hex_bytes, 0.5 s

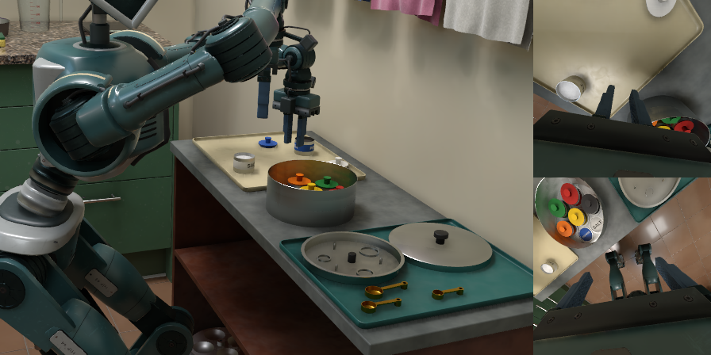R 17 403 1508, 0 100 0, -1 0 -100, 110. L 102 578 1838, 1 100 0, 78 -1 -63, 27. Base. Camera 1441, 2 35 94, 100 -6 0

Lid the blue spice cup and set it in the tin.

800800800800800800000B8C357890800800800C0A800800800
